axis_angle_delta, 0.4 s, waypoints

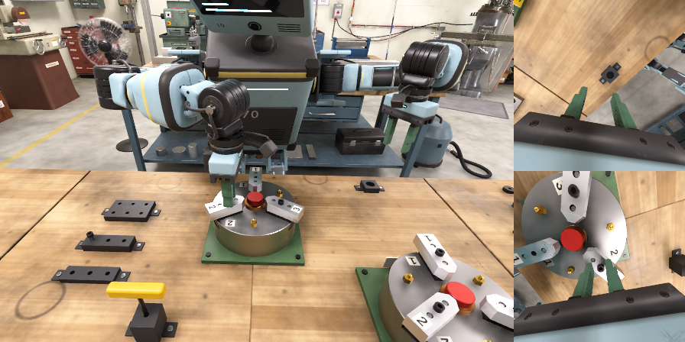R 565 -91 124, 0 0 -100, 99 -14 0, 22. L 410 345 171, 0 0 -100, -90 -44 0, 44. Base. Camera 1016 -59 480, -84 5 -54, 5 100 2

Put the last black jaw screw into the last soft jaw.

right position: 0.0 -0.5 1.1; rotation: 0.05 -0.11 0.99 1.7
left position: 0.0 0.0 0.0
base: 0.0 0.0 0.0
